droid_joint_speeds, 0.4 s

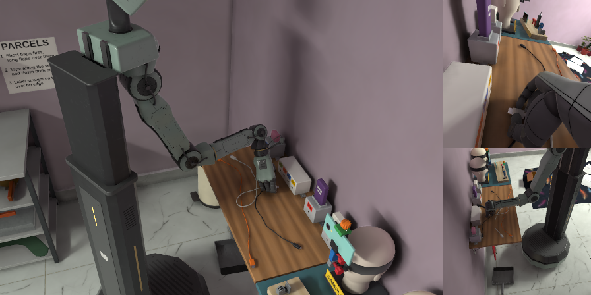R joints 18 17 79 -35 -99 128, 532 -282 2, 29 -19 -94, -79 -60 -12, 3, tips 22 40 129, 24 72 131, 8 52 90, -13 48 80. Torso joints 672. Base. Camera -644 -1002 1244, 60 53 -60, 67 -74 2

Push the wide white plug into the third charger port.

[-0.09, 0.10, -0.28, -0.24, -0.04, 0.06, 0.98, 0.000, 0.000, 0.000, 0.000, 0.000, 0.000, 0.000, 0.000, 0.000, 0.000, 0.000, 0.000, 0.000, 0.000, 0.000, 0.000]
